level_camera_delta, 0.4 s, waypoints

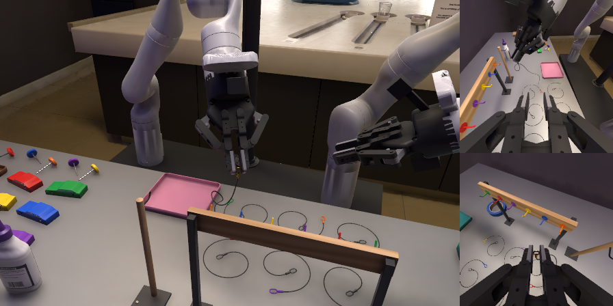R 13 329 526, 13 72 -68, -98 1 -18, 10. L 198 306 514, -82 48 32, 37 0 93, 24. Camera 603, 0 52 86, 100 0 0

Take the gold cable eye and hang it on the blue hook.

R518516461516542501497 L500500500
